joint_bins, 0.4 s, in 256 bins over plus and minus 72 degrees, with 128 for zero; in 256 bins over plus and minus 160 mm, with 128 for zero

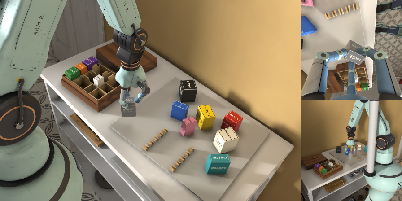R joints -6 25 129 -1 21 -134, 373 36 141, 1 0 -100, -77 64 -1, 32, tips 0 -21 145, 22 12 146, -22 12 146. Torso joints 322. Base. Camera -69 -485 824, 51 49 -71, 73 -68 5

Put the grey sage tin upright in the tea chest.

106 127 117 125 140 198 30 128 128 128 128 128 128 129 129 128 128 128 128 128
